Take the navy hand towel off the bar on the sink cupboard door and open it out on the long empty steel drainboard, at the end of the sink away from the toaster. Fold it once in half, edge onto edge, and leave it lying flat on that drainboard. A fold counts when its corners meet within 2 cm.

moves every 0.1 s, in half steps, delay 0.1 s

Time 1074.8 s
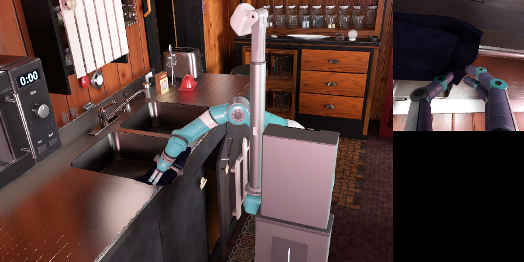C526 R440725599446583514479503402017t500485622i510518625m490514623e525649585

R492488506i500504501
Ri500497499
R492498504i500492497
Ri500492497
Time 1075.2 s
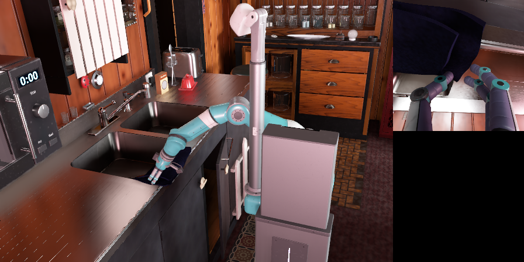C526 R440723599447583516480506402019t500485622i510522626m490515623e525648585

Ri500494498
hold
hold
R492496504
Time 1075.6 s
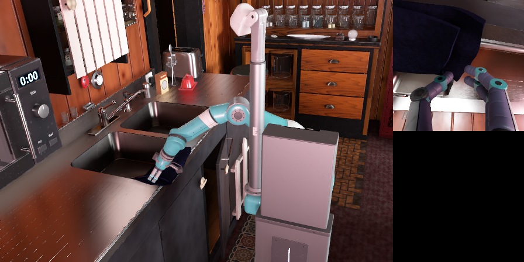C526 R440723599447583516480506402016t500485622i510515623m490515623e525648585

R490490506500500502500i500499500
R488484510498500504500
R486480512
R486482510498500502500
